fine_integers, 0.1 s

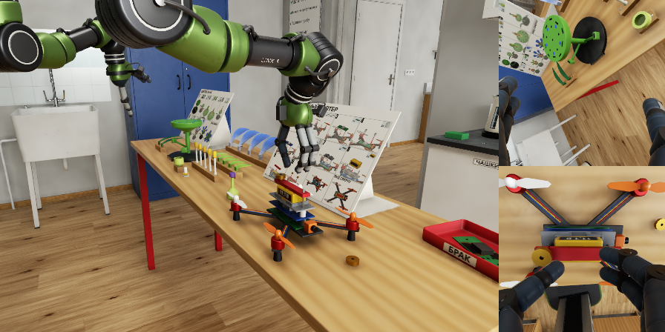R 585 -171 943, 0 -4 -100, -11 -99 4, 36, tips 0 -27 145, 12 26 147, -12 26 146. L 482 494 1065, 59 41 -70, -58 -39 -72, 126, tips 0 75 145, 12 -74 147, -12 -74 147. Base. Camera 52 -688 1148, 59 76 -27, 79 -62 -1
58548,-17068,94311,30929,-1645,46,3630,0,-2727,14521,1151,2635,14700,-1152,2592,14649,48176,49407,106486,-21154,11167,-4676,12610,0,7518,14543,1152,-7405,14655,-1151,-7406,14655,0,0,0

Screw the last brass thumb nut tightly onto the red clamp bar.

58263,-19900,93868,29229,8918,417,3674,0,-2724,14507,1151,2624,14705,-1151,2558,14646,48164,49413,106473,-21159,11172,-4659,12610,0,7519,14542,1151,-7410,14652,-1151,-7410,14652,10,-1,0
